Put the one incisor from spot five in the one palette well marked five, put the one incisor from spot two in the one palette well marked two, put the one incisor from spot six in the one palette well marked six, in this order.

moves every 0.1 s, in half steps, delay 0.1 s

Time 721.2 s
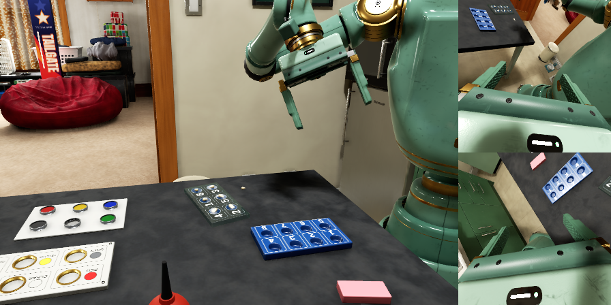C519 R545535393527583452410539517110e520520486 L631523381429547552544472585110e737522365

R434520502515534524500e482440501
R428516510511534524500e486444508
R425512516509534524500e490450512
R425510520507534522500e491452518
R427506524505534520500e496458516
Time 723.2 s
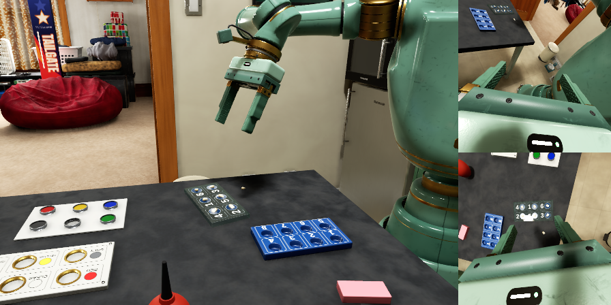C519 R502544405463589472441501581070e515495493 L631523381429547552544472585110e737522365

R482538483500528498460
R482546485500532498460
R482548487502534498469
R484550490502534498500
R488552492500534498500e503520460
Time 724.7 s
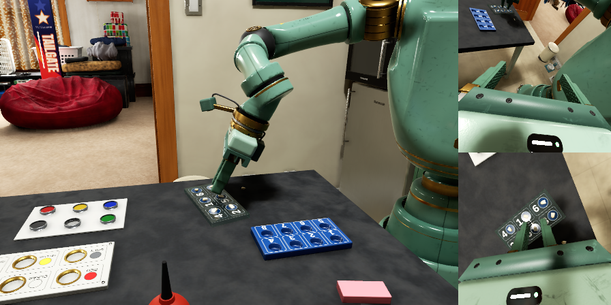C519 R495573399458591500498499600024e516508471 L631523381429547552544472585110e737522365

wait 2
R502506500
R504510498500502500489
R504512498e502500494
R504510500e500498496
R502508500
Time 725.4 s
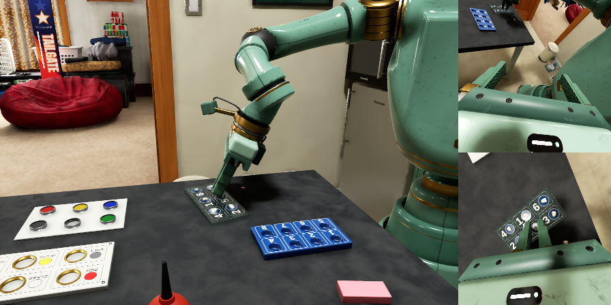C519 R495575399458591500499499600013e516509470 L631523381429547552544472585110e737522365

R502506500
R500504500
R500504502
hold
hold
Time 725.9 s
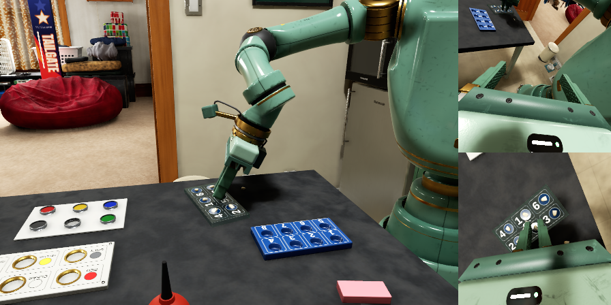C519 R495576399458591500499500600013e516509469 L631523381429547552544472585110e737522365

R500500502
R500498502500500500495
hold
hold
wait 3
R502492500
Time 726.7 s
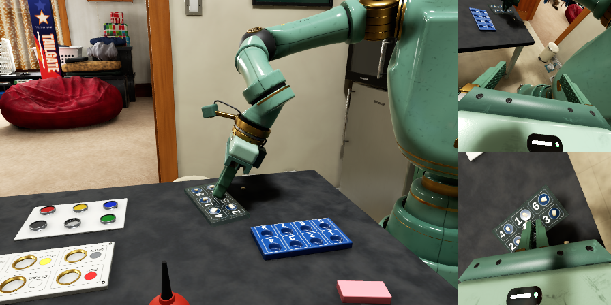C519 R495576399458591500499500600007e516509470 L631523381429547552544472585110e737522365

R506486496
R518478489500498500500e498486490
R535474477500496500500e499480480
R555474464500492500500e501478466
R571478452500488498500e506480450
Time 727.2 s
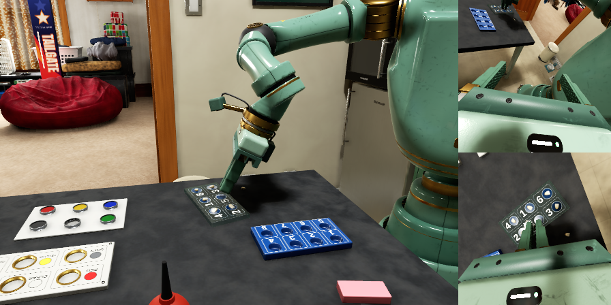C519 R500572396458591499497500600007e516506468 L631523381429547552544472585110e737522365

R580484446500486498500e508474442
R588488443500486500500e512470434
R588494443500486500500e518480431
R586498443500484498500e524484431
R582502446500486498500e526492437
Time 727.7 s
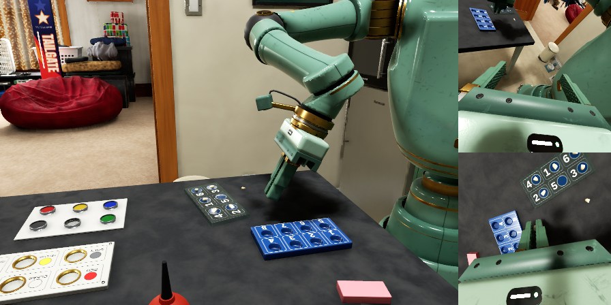C519 R522569381459591494484500599007e519500453 L631523381429547552544472585110e737522365

R571504454500488498500e528492441
R559510462500490498500e526494451
R547512469498492500500e523498461
R531512481
R518512489500498500500
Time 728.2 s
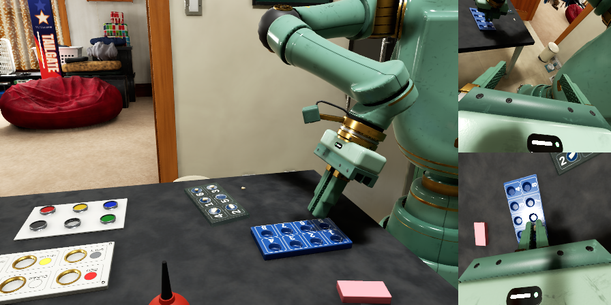C519 R538571371460591490475500597007e525498438 L631523381429547552544472585110e737522365

R508508494
R504504498
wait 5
R500498502
hold
R500498502
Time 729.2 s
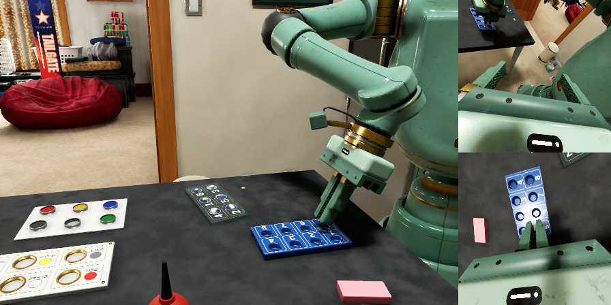C519 R539573370460591490475499597007e527500436 L631523381429547552544472585110e737522365

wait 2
R502504506
R504508510
R504510510
R502510506
R500508504
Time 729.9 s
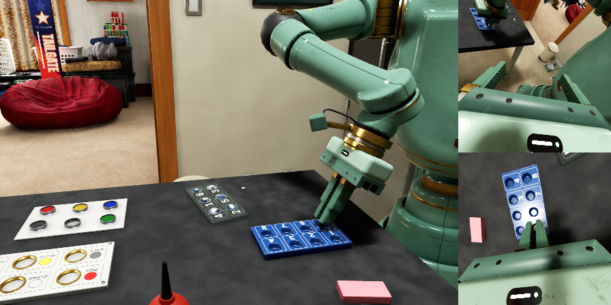C519 R540574372460591490475500597007e527500437 L631523381429547552544472585110e737522365

R500504502500500500511
R500502502
hold
hold
R500498500
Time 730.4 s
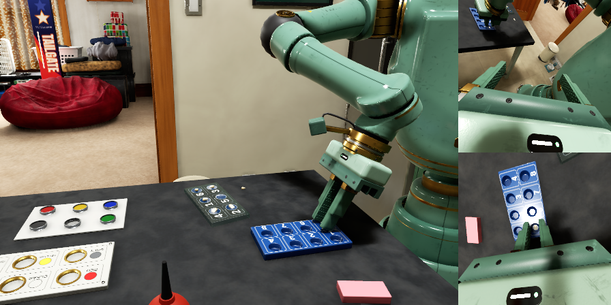C519 R540576372460591490475500597018e527501437 L631523381429547552544472585110e737522365

hold
hold
R498490502
R494482504
R484478508500508500500
R476478513500518500500
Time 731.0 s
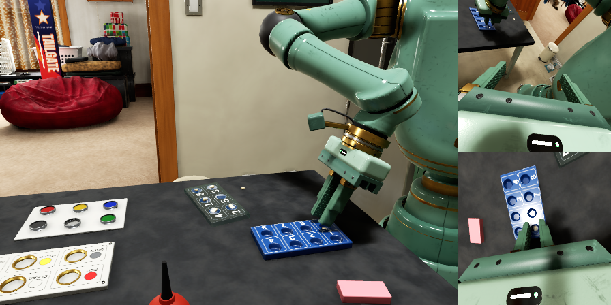C519 R539573372460591490475500597018e526500437 L631523381429547552544472585110e737522365

R463480519500530500500
R455484523500536500500
R449488524500540500500
R449492524500540502500
R449496526500540502500
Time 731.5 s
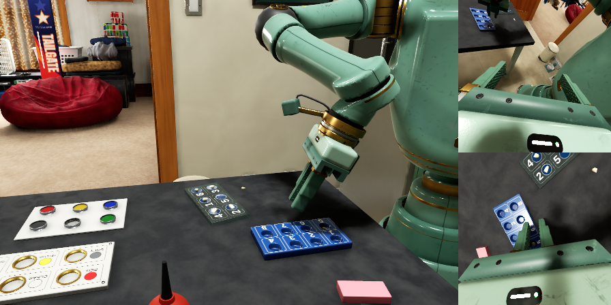C519 R528569377459591502504500600018e524498440 L631523381429547552544472585110e737522365

R449498526500538502500
R447500526500538500500
R449500524502540500500
R449502524502540500500
R451506525500538502500
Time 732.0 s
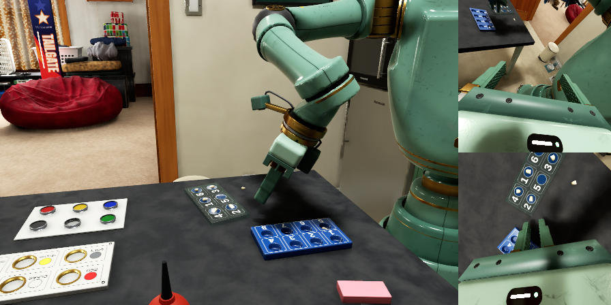C519 R514569384462591517539499592018e523498443 L631523381429547552544472585110e737522365

R455508525500536502500
R461508521500532502500
R467508517500526502500
R474510513500520500500
R482512509500512500500
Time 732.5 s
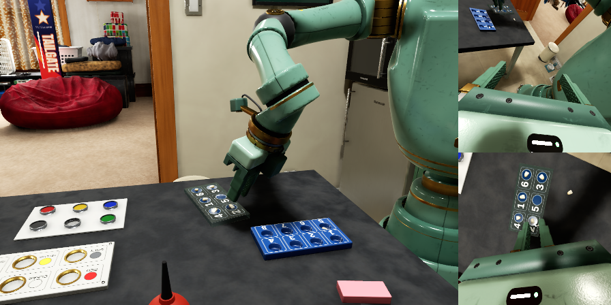C519 R504572389467590527564500577018e523500443 L631523381429547552544472585110e737522365

R486512508
R492508504
R498504502
hold
hold
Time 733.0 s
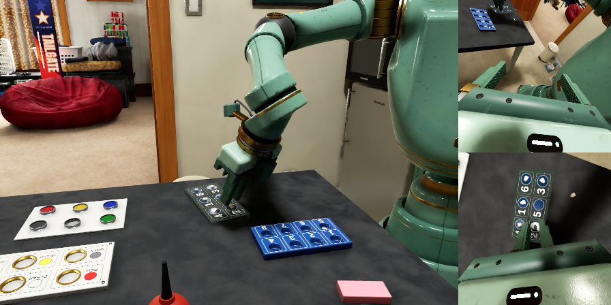C519 R501574390469590529566499575018e523502443 L631523381429547552544472585110e737522365

hold
R498504500500500500495
R496508502
R496510502
R498508502
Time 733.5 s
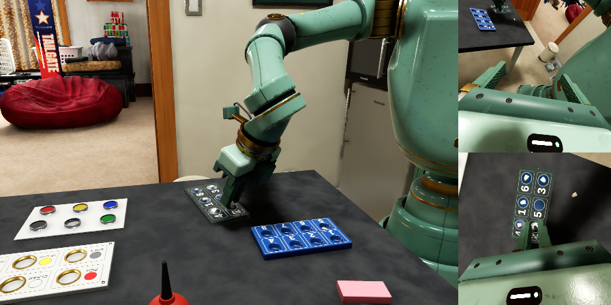C519 R501575390468590529566499575013e523502443 L631523381429547552544472585110e737522365

R500506500
R502504500
hold
hold
R500500500
R500498500500500500495
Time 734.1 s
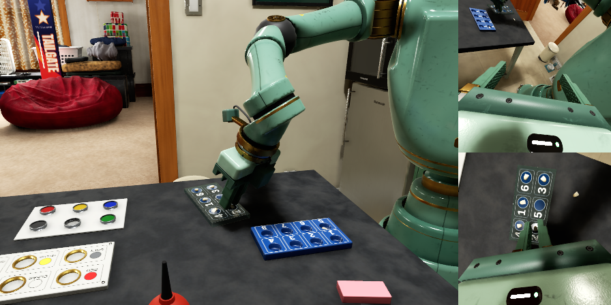C519 R500576390468590529566500575013e524503443 L631523381429547552544472585110e737522365

hold
hold
R502498502
hold
hold
hold
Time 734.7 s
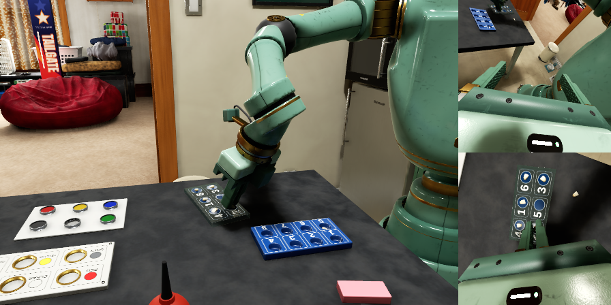C519 R501576390468590529566500575007e524503443 L631523381429547552544472585110e737522365

R500492500
R504486496
R512480490500494500500
R518478485500486500500
R523478479500478500500
R527484477500470500500
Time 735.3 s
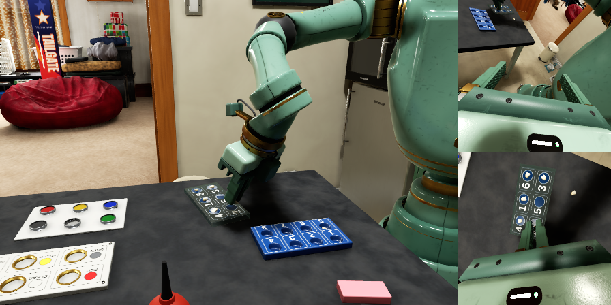C519 R503573388467590527563500578007e523501442 L631523381429547552544472585110e737522365

R531488473500464500500
R533490471500462500500
R533492469500462500500
R533494469500462500500
R533494469500462500500
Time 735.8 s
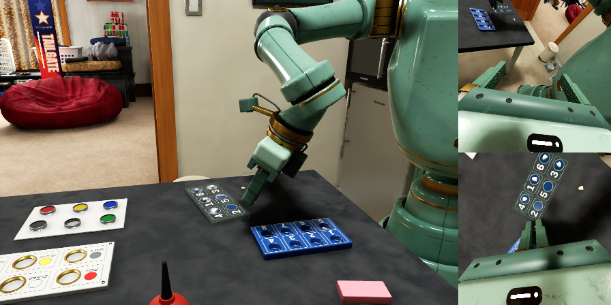C519 R510570381460590516536500593007e524499441 L631523381429547552544472585110e737522365

R535496469500460500500
R535498471500462500500
R535498469498462500500
R535500469498462500500
R535502469500460500500
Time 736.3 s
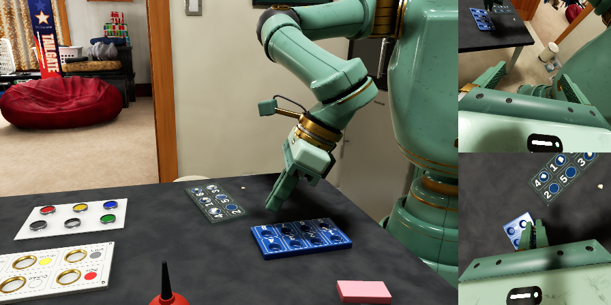C519 R519569373457590501502500600007e525498439 L631523381429547552544472585110e737522365

R535504471500462500500
R535504471500462500500
R533504471500464500500
R529506475500468500500
R523508481498474500500
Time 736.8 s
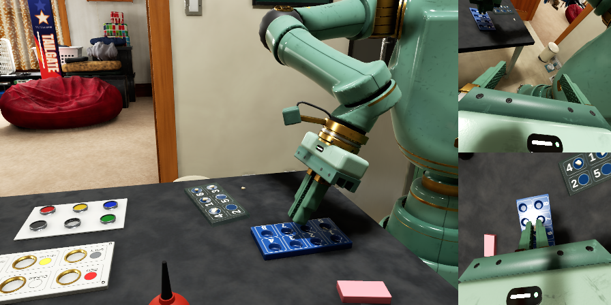C519 R529570365459590487468499595007e526499437 L631523381429547552544472585110e737522365

R518508485498480500500
R514510488500488498500
R512512492500494498500
R508510496
hold
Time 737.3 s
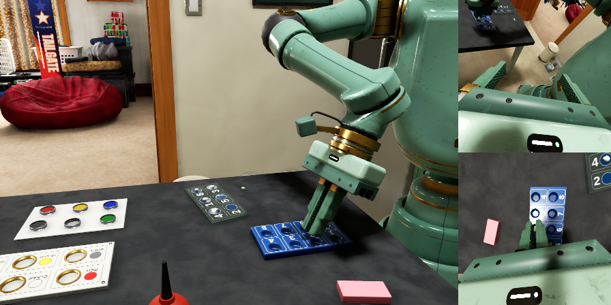C519 R533573361462591480453500588007e527501436 L631523381429547552544472585110e737522365

R500500500
hold
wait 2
R500504500
R502508500500500502500
R502508500
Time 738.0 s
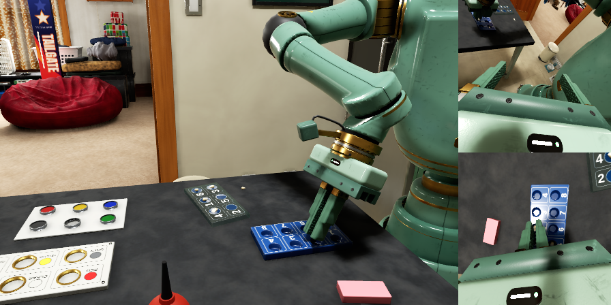C519 R534574360462590480453500588007e528501435 L631523381429547552544472585110e737522365

R500506502500500500511
hold
hold
hold
hold
